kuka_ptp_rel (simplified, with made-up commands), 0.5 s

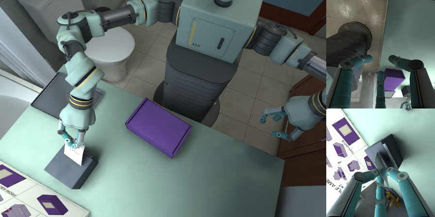R joints 97 42 -77 92 -150 103 84, 671 -273 144, 63 -9 -77, -26 91 -32, 0, tips 0 -7 147, 7 5 147, -7 3 146. L joints 108 62 -68 114 -115 140 42, 380 291 183, 5 -19 -98, 84 55 -6, 44, tips 0 30 147, 26 -16 147, -26 -15 146. Torso joints 252. Base. Camera 702 17 745, -38 -11 -92, -37 93 4

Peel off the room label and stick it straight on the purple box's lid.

R: PTP_REL {A1 0.25, A2 -0.01, A3 0.06, A4 -0.16, A5 0.11, A6 0.22, A7 -0.30}
L: PTP_REL {A1 -0.09, A2 0.00, A3 0.02, A4 0.03, A5 0.00, A6 -0.06, A7 0.05}
L: GRIP(44.9)
